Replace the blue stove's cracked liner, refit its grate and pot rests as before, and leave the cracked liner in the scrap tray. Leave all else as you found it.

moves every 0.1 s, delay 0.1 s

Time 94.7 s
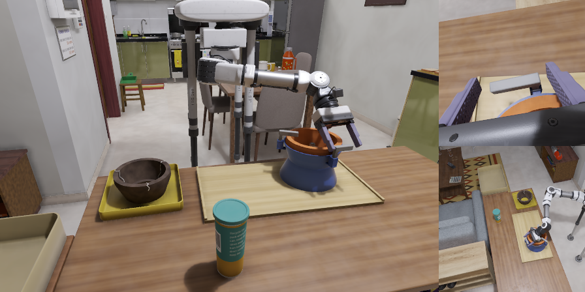C526 R595589429523564427405500470086e493546493

R500502500
hold
R500500500500500500460
R500500500500500500460
R500500500500500500460
hold
R500500500500500500460
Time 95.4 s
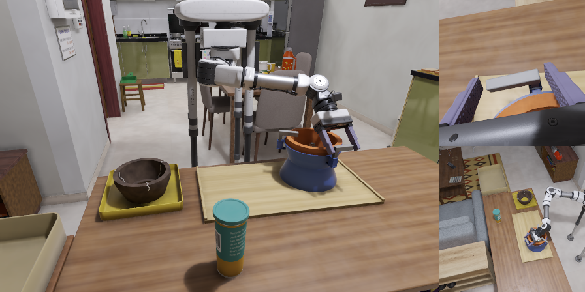C526 R595592429523564427405500470074e493547492

R500500500500500500460
R501500501500500500490
R501500501500500500490
R501500501500500500490
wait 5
R501496500
R501491500
R500482501
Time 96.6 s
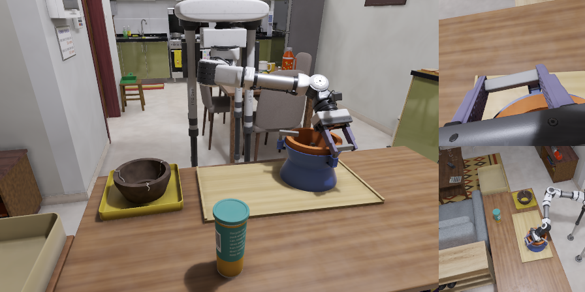C526 R595591429523564427405500470062e493547492

R500479501e498485503
R500482501500496500500e495488503
R500488502500492500500
R499494503500486500500
R499498504500482500500
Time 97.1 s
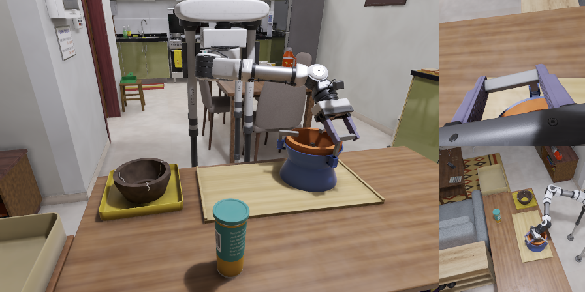C526 R595583430528564429407500463062e491542494

R498500504500480500500
R498500505500479500500
R498500505501479500500
R498500505501479500500
R498500504500479499500
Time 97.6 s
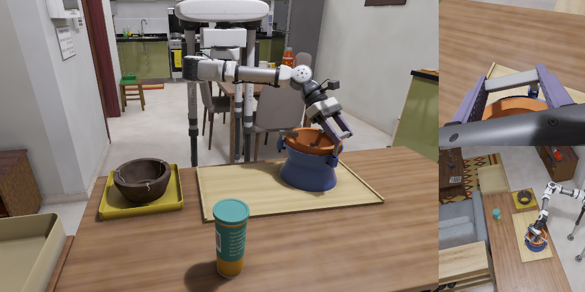C526 R594583432549564441423500436062e479544496

R498500504500479499500
R497500503500479500500
R497500504500479500500
R496501503500479500500
R497500503500479500500
